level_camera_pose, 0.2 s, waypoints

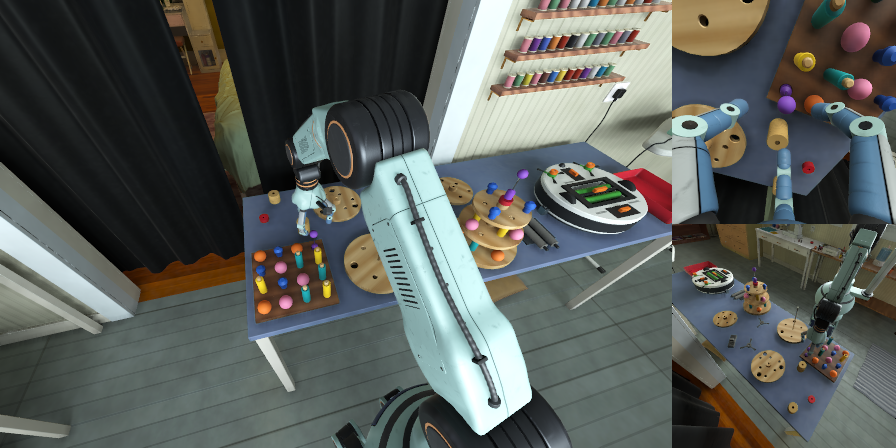R -76 616 566, 1 100 -1, -99 0 -15, 75, tips 0 -52 147, 37 21 147, -37 21 147. Base. Camera 745, 0 74 67, 100 0 0
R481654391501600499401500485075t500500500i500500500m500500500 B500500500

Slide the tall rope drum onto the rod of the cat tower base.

R476660401501600500400501493065t500511500i496498500m504498500
